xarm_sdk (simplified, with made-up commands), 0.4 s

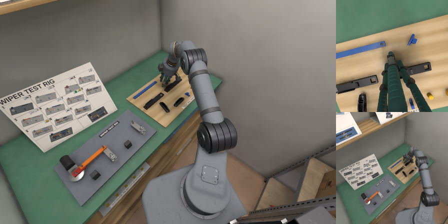R 763 -105 35, 30 16 -94, 83 -54 17, 34. Camera 11 143 732, 57 -21 -79, -35 -94 0
arm.set_servo_cartesian([762.7, -104.8, 34.9, 169.8, -17.2, 60.0])
arm.set_gripper_position(228)

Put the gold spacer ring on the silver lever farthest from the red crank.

arm.set_servo_cartesian([764.8, -103.8, 29.9, 169.6, -17.2, 60.0])
